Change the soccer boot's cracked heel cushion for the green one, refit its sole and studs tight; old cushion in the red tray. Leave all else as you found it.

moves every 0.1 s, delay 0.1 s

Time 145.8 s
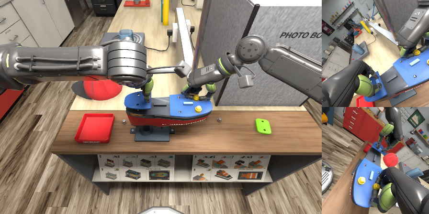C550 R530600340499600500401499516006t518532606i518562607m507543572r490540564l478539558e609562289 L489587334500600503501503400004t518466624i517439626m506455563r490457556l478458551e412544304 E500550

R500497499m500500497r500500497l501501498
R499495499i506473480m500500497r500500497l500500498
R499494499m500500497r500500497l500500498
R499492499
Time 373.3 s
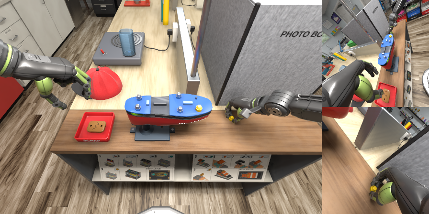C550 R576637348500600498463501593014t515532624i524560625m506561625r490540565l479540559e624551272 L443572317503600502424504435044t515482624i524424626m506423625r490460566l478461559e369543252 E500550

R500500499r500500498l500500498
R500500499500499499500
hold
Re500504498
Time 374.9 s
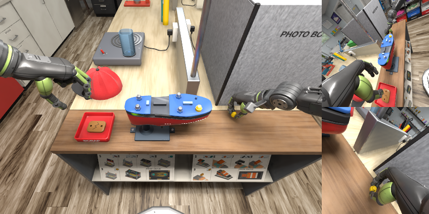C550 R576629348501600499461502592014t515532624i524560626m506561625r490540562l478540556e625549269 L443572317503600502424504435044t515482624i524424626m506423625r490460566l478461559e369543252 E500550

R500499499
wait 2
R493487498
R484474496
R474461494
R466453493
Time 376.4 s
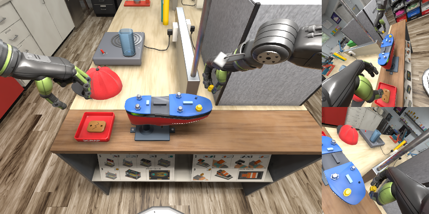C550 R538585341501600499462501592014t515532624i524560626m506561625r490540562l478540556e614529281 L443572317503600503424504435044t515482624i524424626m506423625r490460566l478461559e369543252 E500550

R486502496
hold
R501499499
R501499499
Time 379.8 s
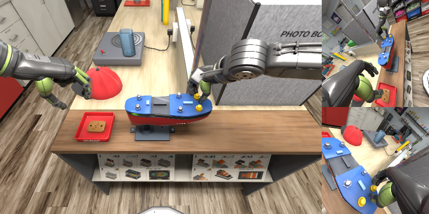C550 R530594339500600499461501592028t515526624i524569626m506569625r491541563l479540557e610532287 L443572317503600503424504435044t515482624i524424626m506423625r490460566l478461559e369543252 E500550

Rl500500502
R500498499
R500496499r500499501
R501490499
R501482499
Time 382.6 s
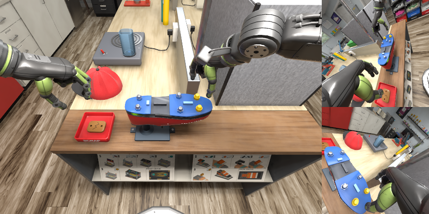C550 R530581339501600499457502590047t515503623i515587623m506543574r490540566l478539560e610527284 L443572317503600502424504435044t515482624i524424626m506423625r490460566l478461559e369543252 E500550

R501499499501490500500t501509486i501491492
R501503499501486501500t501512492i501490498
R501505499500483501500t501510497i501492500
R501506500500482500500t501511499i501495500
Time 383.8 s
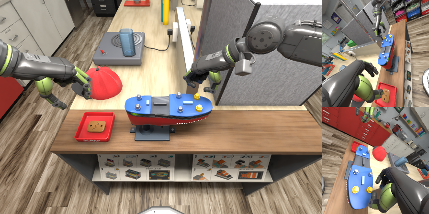C550 R530588339500600500409500542013t517527607i517566608m506543574r490540566l479539560e613537285 L443572317503600502424504435044t515482624i524424626m506423625r490460566l478461559e369543252 E500550

R500505499501490500500t500501499i500498499m500500499r500500499l500500499
R501505499501492500500t500501500i500499500m500500501r500500501l500500501
R501504499500493500500m500500499r500500499l501500499
R501504499500493500500i500501501m500500501r500500501l500500501
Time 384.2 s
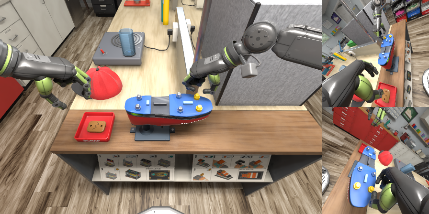C550 R530591339500600500404500527011t517528606i518565607m506543573r490540565l479539559e612541287 L443572317503600502424504435044t515482624i524424626m506423625r490460566l478461559e369543252 E500550

R501502499500495500500
Ri500501500l500500501
hold
hold
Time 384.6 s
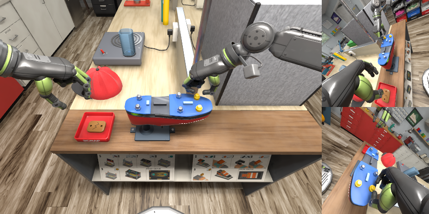C550 R530592340500600500402500520011t517528606i518566608m506543574r490540566l478539560e611542288 L443572317503600502424504435044t515482624i524424626m506423625r490460566l478461559e369543252 E500550

hold
R500500499
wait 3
R501499499500499500500t500504500i500495500
R501499499500498500500
Ri501495500
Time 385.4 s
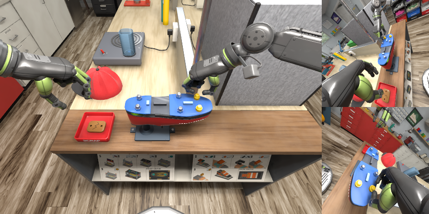C550 R530593340500600500402500520011t517528606i518566608m506543574r490540566l478539560e611542288 L443572317503600502424504435044t515482624i524424626m506423625r490460566l478461559e369543252 E500550

R500499499500498500500t501502500i501495500
Rt501502500i501495500
R500500499500499500500t500498500i500495500
Rt500497500i500495500
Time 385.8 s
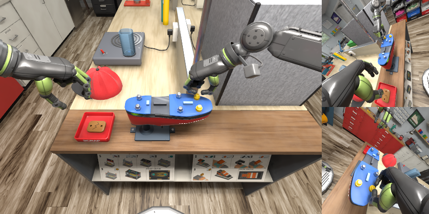C550 R530593340500600500401500517003t518533606i519558608m506543574r490540566l478539560e611543288 L443572317503600502424504435044t515482624i524424626m506423625r490460566l478461559e369543252 E500550

R501500499500502500500i500495500
Rt500500501i500499499
R501500498500502500500t501509497i502494495m500500499r500500499l500500499
R500502499t500504500i500498500m500500501r499500500l501500500
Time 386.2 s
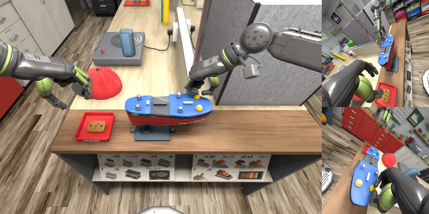C550 R530593340500600499402500519003t518530606i519553608m506543574r490540566l478539560e611543288 L443572317503600502424504435044t515482624i524424626m506423625r490460566l478461559e369543252 E500550

R500504499t500504500r500500501
R501506499t499502501r500500501
R501508499t500504501e500500500
R502512499500500500500t500501500
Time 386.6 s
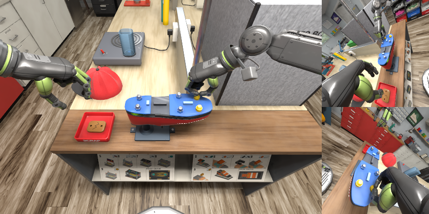C550 R530594340500600500402500520000t518536606i519550607m506543574r490540566l479539560e611543288 L443572317503600503424504435044t515482624i524424626m506423625r490460566l478461559e369543252 E500550

R502515499t502511493i502491495m500500498r500500498l500500499
R502516499t504522484i504483488m500500497r500500497l500500497
R502517499t505529478i505478483m500500497r500500497
Ri505481486m500500497r500500497l501500497
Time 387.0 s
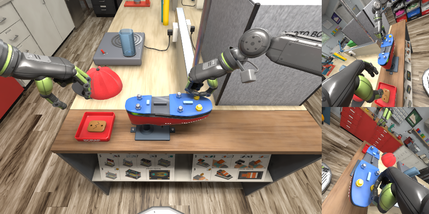C550 R530596341499600501402499520000t517536605i520547602m506543573r490540565l479539558e611543289 L443572317503600503424504435044t515482624i524424626m506423625r490460566l478461559e369543253 E500550

Ri504481487m500500497r500500497l501501497
R501511498t505528480m500500497r500500497
R501506498m500500497r500500497l500500498
R501501499t505528479i505480485m500500497r500501497l500500498
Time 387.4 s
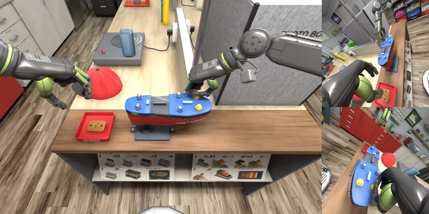C550 R530596341499600501402499520000t517537605i520547602m506543569r490540561l479540555e611543289 L443572317503600503424504435044t515482624i524424626m506423625r490460566l478461559e369543253 E500550

R501498499t505529478i505479482m500500497l500500498
R500498499t505529479i506478480m500500497r500501498l500501498
Rt504521487i504485488m500501498r500501498
Rt503516491i502489492r499502499l500501500
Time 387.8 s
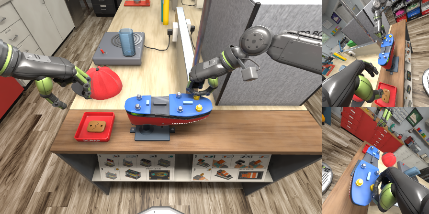C550 R530595340500600499402500520000t517540605i520547605m507543566r490541558l479540553e611543288 L443572317503600502424504435044t515482624i524424626m506423625r490460566l478461559e369543252 E500550

Rt503513493i502491494m500501501r499501501l500500501
Rt504517489i503487490m500500502l500500502
Rt506522485i504483486r500500501
Rt506522484i505483485m500500501l501500500
R500498499t505519486i504486487
R501496499t503507495i501498495m500500502r500500502l501500502
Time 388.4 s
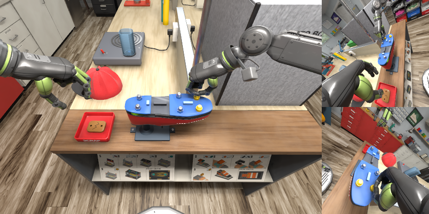C550 R530595340500600499402500520000t515541605i520548606m507544566r490542558l478541553e611543288 L443572317503600502424504435044t515482624i524424626m506423625r490460566l478461559e369543252 E500550

R501495499t502491500i499513501m500501504r500497504
R501496499t501484503i498520503m500500504r500498504l500499506
Rm499500506r500500502
Rt500491501i499509501r500500502l500499503
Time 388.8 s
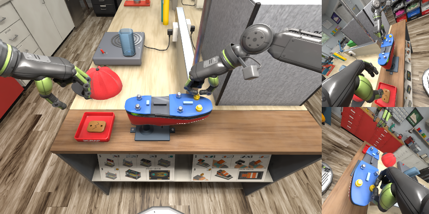C550 R530593340500600499402500520003t517534605i519560607m507545569r490540562l479540556e611542288 L443572317503600502424504435044t515482624i524424626m506423625r490460566l478461559e369543252 E500550

R500500499t501498499i500501500m500499503r500500502
R500503499r500500502
R500506499t500501500r500500502
R501507499501500500500
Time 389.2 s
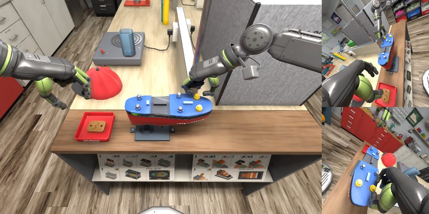C550 R530594340500600499402500520014t517526606i518568608m506543574r490540564l478539559e611543288 L443572317503600502424504435044t515482624i524424626m506423625r490460566l478461559e369543252 E500550

R501507498t500501500i499499500
R501507498
R500506499
Rt500501500i500499499
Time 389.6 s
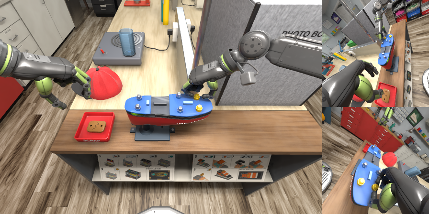C550 R530597339500600500402500520013t517527606i517567608m506543574r490540566l478539559e611544288 L443572317503600502424504435044t515482624i524424626m506423625r490460566l478461559e369543252 E500550

Ri500499500
hold
hold
Rt501504500i501495500
R501499499500499500500
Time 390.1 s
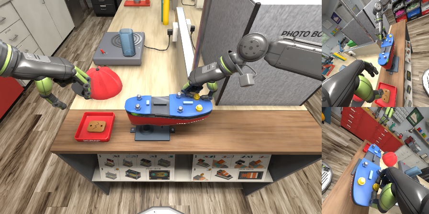C550 R530598340500600500402500520011t517528606i517566608m506543574r490540566l478539559e611545288 L443572317503600502424504435044t515482624i524424626m506423625r490460566l478461559e369543252 E500550

R501499499500498500500t500504500i500500499
R501500499i500501499
Rt500498500i500498499
R501499499500501500500t500499499i501495499m500500499r500500499l500500499
Rm500500497r500500497l500500498
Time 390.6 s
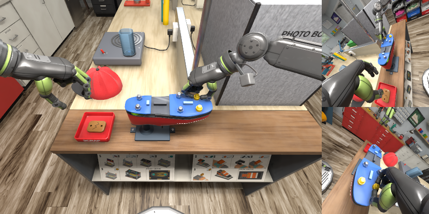C550 R530598340500600500402500518007t518532606i518565608m506543574r490540566l478539559e611545288 L443572317503600502424504435044t515482624i524424626m506423625r490460566l478461559e369543252 E500550

R501499499500502500500l501500497
Ri500497499m500500497r500500497
R502497499i500497499m500500497r500501498l501501498
R502496499t500501500r500501498l500501498
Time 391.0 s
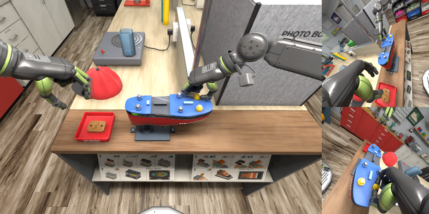C550 R530598340500600500402500520007t518531605i518563608m506543571r490540563l479539556e611545288 L443572317503600502424504435044t515482624i524424626m506423625r490460566l478461559e369543252 E500550

R501496499i500496498m500500497r500501498
Rt500503500i501494498r500501498l500501498
Rm500501498r500501498l500501498
Rt500503499m500501498r500501498
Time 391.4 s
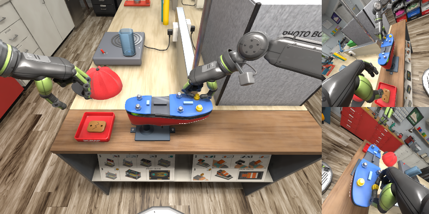C550 R530597340500600500402500520007t518531606i518563608m506543568r490541560l479540555e611544288 L443572317503600502424504435044t515482624i524424626m506423625r490460566l478461559e369543252 E500550

R502499499m500501498l500500499
Rr500501499
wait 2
R502498499t500501499i500497499
Rt500500501i500499500
R502497499t500498500i500502500
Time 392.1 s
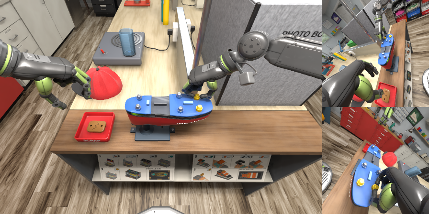C550 R530597340500600500402500520007t518532606i518562609m506545565r490543558l478541553e611544288 L443572317503600502424504435044t515482624i524424626m506423625r490460566l478461559e369543252 E500550

R502497499t500496500i500503500
R501497499t500497500
R500495498i500502499m500499502r500499502l500500502
R500489496500499500500m500499505r500498504l500500503
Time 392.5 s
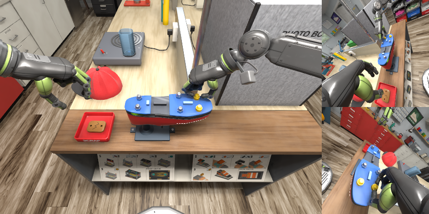C550 R530596340500600500402500520011t517529606i518565609m506545565r490543558l478541553e611544288 L443572317503600502424504435044t515482624i524424626m506423625r490460566l478461559e369543252 E500550

R500485492500496500500m500500506r499500504l500500503
R500487480500491500500m500500506r499501503l501498503
R501492470500486500500m500500504r500500502l501498503e506496493
R501499473500487500500m500500503r500500502l501499503
